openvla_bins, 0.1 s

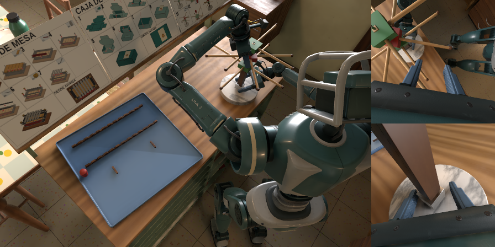R 277 -200 1397, -87 31 37, -8 -84 53, 67. L 239 -249 1051, 34 51 79, 1 84 -54, 46. Base. Camera 1916, 4 -54 -84

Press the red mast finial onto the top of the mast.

128 128 128 128 128 128 154 110 137 122 130 117 104 106 128 128 128
